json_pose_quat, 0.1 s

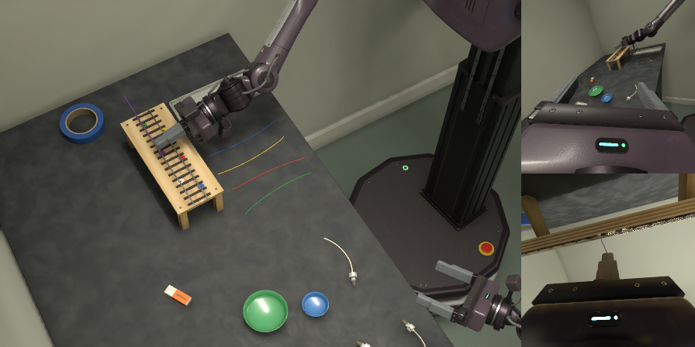R 702 -300 987, 98 -9 -19, 12 98 14, 0. L 477 367 1065, 41 -91 -7, -84 -35 -41, 110. Base. Camera 1132 741 2604, -30 -44 -85, -80 60 -3
{"right": {"position": [0.702, -0.300, 0.987], "rotation": [0.635, 0.088, 0.767, 0.015], "gripper": 0.000}, "left": {"position": [0.477, 0.367, 1.065], "rotation": [0.240, 0.516, -0.518, 0.639], "gripper": 0.110}, "base": [0.000, 0.000, 0.000]}

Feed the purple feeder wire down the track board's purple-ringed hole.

{"right": {"position": [0.702, -0.300, 0.983]}}
